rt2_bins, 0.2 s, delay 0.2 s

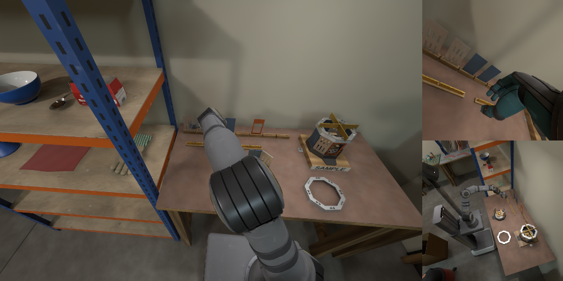R 531 171 145, 6 -3 -100, 93 -36 6, 19, tips 13 23 104, 18 56 106, 4 55 105. Base. Camera 19 167 668, 68 6 -73, 9 -100 0

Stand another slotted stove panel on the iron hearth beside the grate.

0 138 129 127 127 128 132 193 128 128 128 128 128 128 128 128 128 128 128 128
